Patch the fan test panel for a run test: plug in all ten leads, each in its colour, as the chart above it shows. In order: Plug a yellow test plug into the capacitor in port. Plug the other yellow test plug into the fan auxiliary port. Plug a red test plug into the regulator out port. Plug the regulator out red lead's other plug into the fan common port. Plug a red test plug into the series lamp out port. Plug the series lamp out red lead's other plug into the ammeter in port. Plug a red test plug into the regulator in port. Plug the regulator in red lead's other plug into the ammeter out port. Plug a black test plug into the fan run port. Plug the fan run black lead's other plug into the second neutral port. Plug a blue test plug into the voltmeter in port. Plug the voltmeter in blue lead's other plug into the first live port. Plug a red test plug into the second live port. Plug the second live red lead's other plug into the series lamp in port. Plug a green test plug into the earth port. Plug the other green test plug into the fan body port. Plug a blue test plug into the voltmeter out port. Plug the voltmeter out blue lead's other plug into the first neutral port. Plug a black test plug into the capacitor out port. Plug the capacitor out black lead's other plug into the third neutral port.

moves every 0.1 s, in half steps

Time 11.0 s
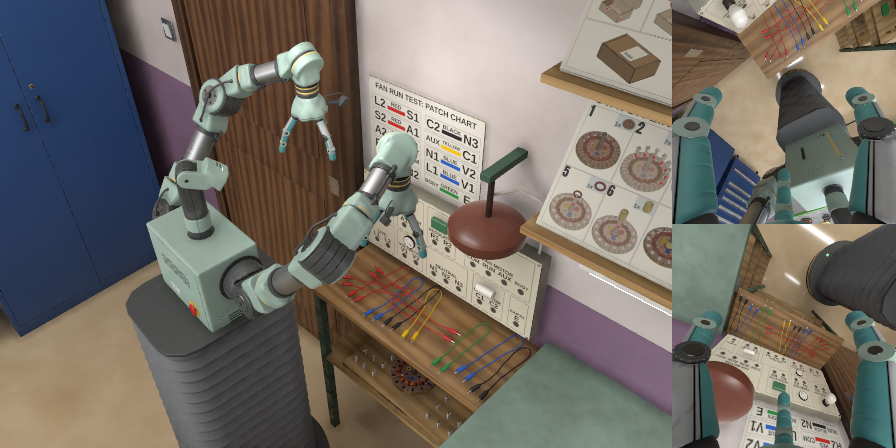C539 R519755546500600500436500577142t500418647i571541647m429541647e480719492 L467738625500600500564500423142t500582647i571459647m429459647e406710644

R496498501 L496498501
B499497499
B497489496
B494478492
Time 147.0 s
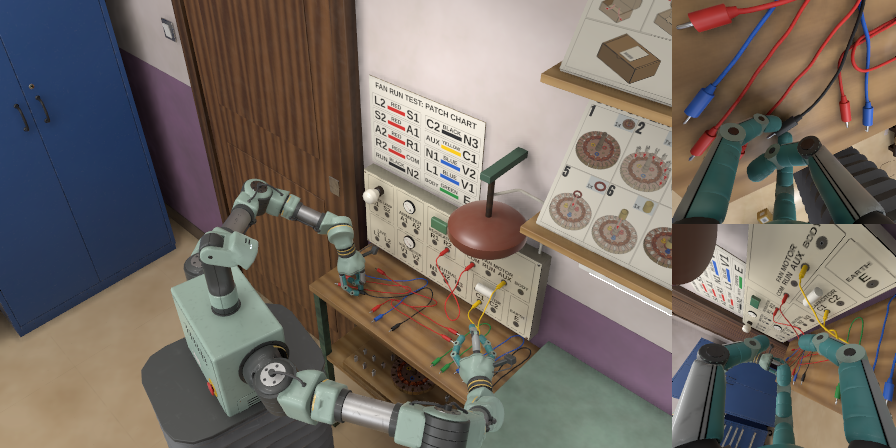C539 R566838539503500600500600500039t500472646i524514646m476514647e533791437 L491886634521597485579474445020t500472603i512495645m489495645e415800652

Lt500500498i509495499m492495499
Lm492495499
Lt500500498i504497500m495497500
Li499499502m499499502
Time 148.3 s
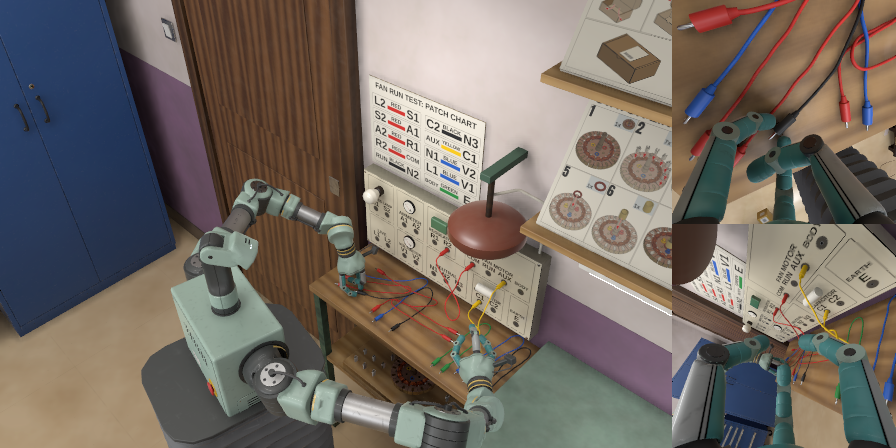C539 R566838539503500600500600500039t500472646i524514646m476514647e533791437 L491886634521597485579474445029t500472602i517490647m483490646e415800652

L501468486501484502500
L504458473501468502500
L510454455502446506500
L514456439502426509500
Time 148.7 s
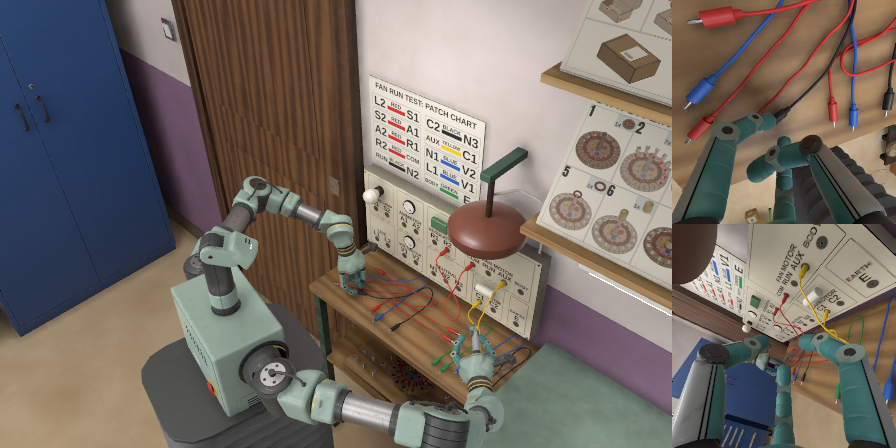C539 R566838539503500600500600500039t500472646i524514646m476514647e533791437 L492881631521597488586475455029t500472602i517490646m483490646e415798652

L518458428503410510500
L520462424502402512500
L524466423502400512500e581478469
L530472423499398511500
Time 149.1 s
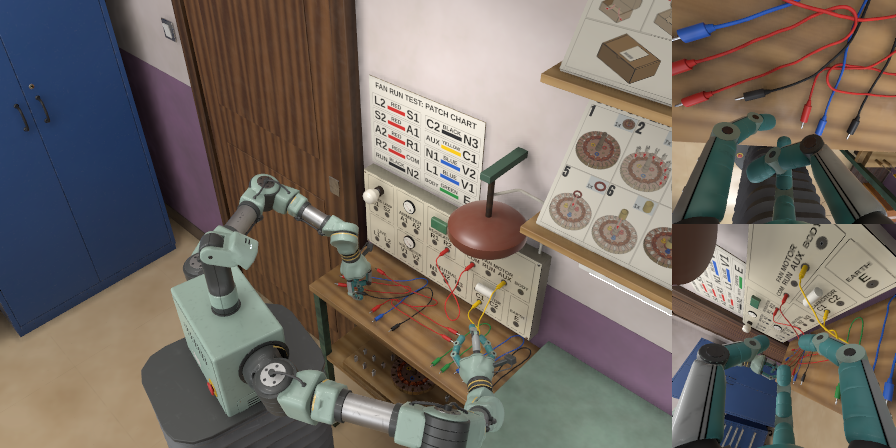C539 R566838539503500600500600500039t500472646i524514646m476514647e533791437 L495875621519598499598481498029t500472602i517490646m483490646e424794650

L537482425497398513500
L542492426496396511500
L548500429495398512500
L551504429493398511500
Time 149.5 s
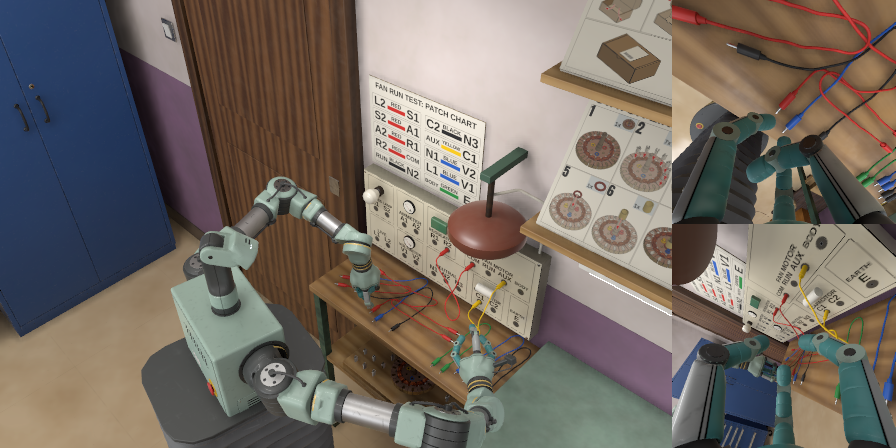C539 R566838539503500600500600500039t500472646i524514646m476514647e533791437 L501874610511599505587488548029t500472602i517490646m483490646e438794643

L552504431492398509500
L552504431491398508500
L549506431489398506500
L550506432488398505500
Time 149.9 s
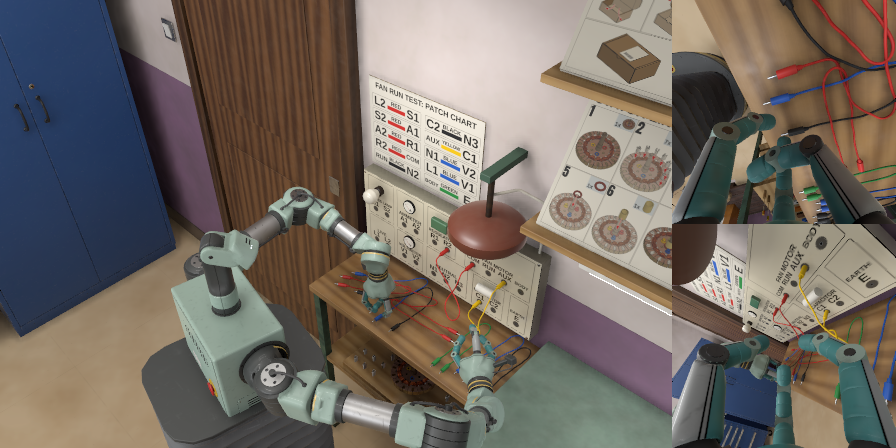C539 R566838539503500600500600500039t500472646i524514646m476514647e533791437 L509875600503600505552494585029t500472602i517490646m483490646e450798635

L550506432487398503500
L550506432488398502500
L550506432487398500500
L550506432487398497500
